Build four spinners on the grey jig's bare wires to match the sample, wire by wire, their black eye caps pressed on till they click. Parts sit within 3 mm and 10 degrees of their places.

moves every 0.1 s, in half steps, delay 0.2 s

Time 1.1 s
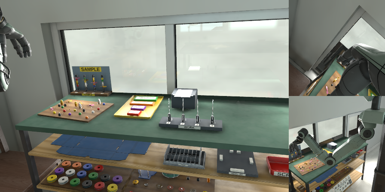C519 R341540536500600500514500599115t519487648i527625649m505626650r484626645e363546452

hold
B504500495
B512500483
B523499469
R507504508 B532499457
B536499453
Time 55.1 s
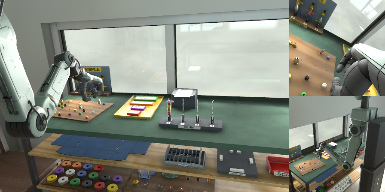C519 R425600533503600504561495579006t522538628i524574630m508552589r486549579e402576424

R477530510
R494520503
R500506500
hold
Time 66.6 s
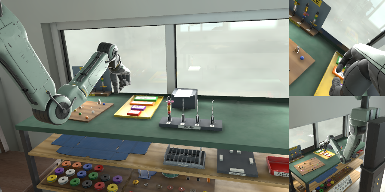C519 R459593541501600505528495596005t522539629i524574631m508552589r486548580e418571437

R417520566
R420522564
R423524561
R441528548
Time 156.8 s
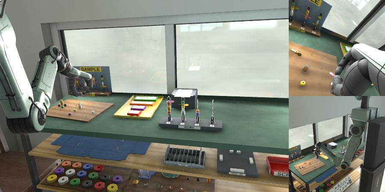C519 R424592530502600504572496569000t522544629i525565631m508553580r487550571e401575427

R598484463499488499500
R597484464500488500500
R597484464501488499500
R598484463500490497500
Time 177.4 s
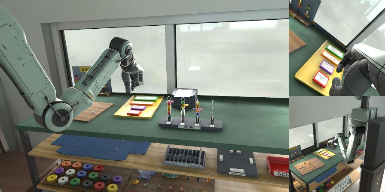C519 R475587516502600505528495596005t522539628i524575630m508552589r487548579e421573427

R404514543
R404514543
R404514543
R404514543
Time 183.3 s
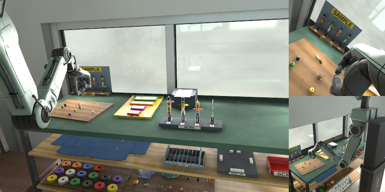C519 R418593542501600506527494596000t522543628i525568630m508552581r487550572e404574431

R594486458
R594484458
R594484458
R594486458
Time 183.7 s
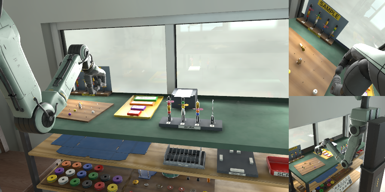C519 R439590532501600506527494596000t522543629i524568631m508553580r487550571e409575427

R594484458
R594484458
R594486458
R594486458
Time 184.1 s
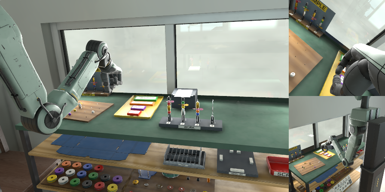C519 R460586523501600505527495596000t522543629i524568631m508553580r487550571e415574427

R594484458
R593486457
R593486457
R594484458
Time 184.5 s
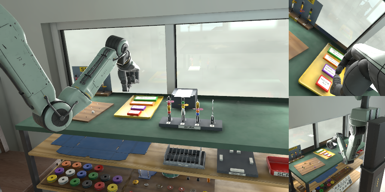C519 R481583513501600505527495596000t522543629i524568631m508553580r487550571e425572428

R594484458
R594486458
R594488458
R594490458
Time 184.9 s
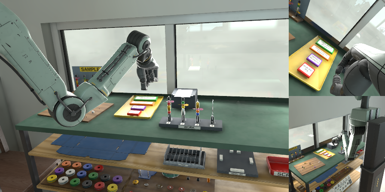C519 R503580504501600505527495596000t522543629i524568631m508553580r487550571e437568429

R596496457
R596500457
R594504456
R593504457
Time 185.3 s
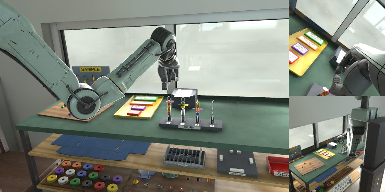C519 R524579494500600505527495596000t522543629i524568631m508553580r487550571e451561428

R590506460
R583508463
R564508472
R541508482
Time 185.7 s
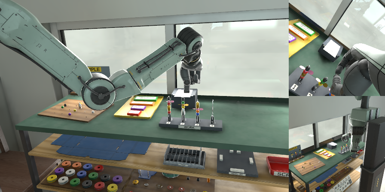C519 R545581485500600505527495596000t522543629i524568631m508553580r487550571e464553426

R517506492500500497500
hold
hold
Rt500502499r500500501
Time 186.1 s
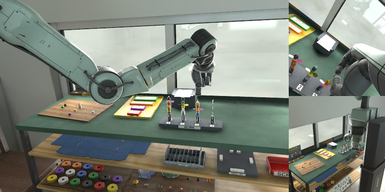C519 R550582482501600505527495596000t522543629i524568631m508553580r487550571e467550425

Rm500499501
R500506500
R497516500r500500501
R497520500
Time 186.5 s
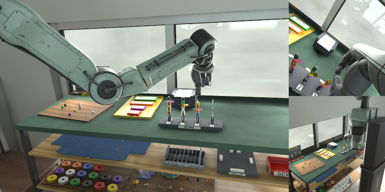C519 R550582482501600505527495596000t522543629i524568631m508553581r487550572e467551425

R500518500
R500512500
R500510500
R500508500
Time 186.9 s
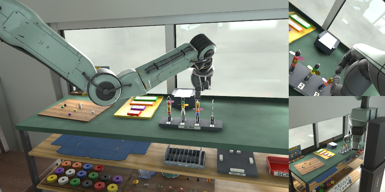C519 R550587482501600505527495596000t522543629i524568631m508552581r487550573e466551424

R500506500
hold
hold
hold
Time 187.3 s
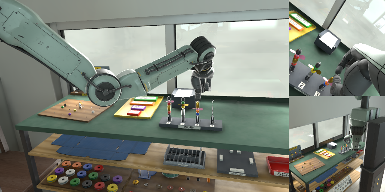C519 R550588482501600505527495596000t522543629i524568631m508552581r487550573e466552424

R500502500t501504498i501496498
Rm500501498r500501498
R499506501t501505498i501495498m500501497r500501497
R500508500m500500497
R499512499m500501497r500501497
R500514500t501507498i501494497
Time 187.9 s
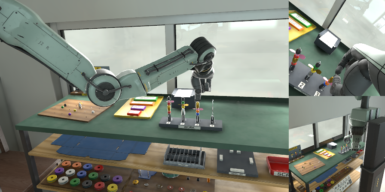C519 R550588482502600505527495596000t522543628i525568631m508553579r487551570e466552424

R499514501t501507497i501492496
R499512501t501509497m500500499
R499506501t501510496i502491495
R500502500i502490495r500500499
